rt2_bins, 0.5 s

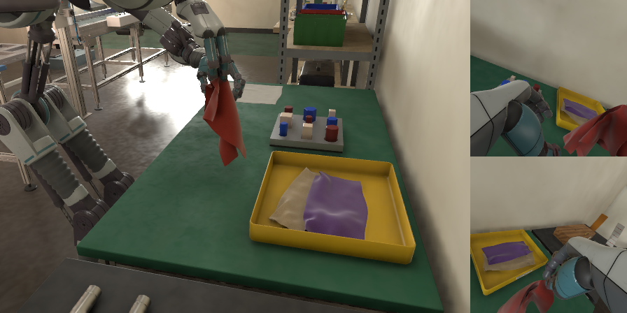R 597 -199 1070, 13 0 -99, 53 -85 7, 0, tips 21 67 148, 32 81 154, 6 66 151. L 567 -49 970, 30 -73 -61, -93 -38 0, 54, tips 21 -20 153, 30 -95 155, 6 -96 155. Base. Camera 840 -1034 1303, -20 86 -47, 97 23 0

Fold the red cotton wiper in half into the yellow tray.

0 128 128 128 128 128 128 255 128 128 128 128 128 128 128 128 128 128 128 128 128 128 128 138 128 128 128 128 128 128 128 128 128 128 128 128
